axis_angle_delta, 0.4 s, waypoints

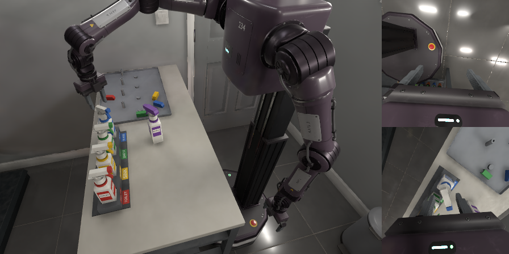R 634 -208 1082, 1 0 -100, -79 -61 0, 52. L -59 281 568, -1 0 -100, 0 100 0, 110. Base. Camera 453 595 1625, -20 -70 -69, -96 28 0

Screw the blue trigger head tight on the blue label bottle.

right position: 0.0 0.0 0.0; rotation: -0.01 0.00 1.00 52.4
left position: 0.0 -0.1 0.0
base: 0.0 0.0 0.0
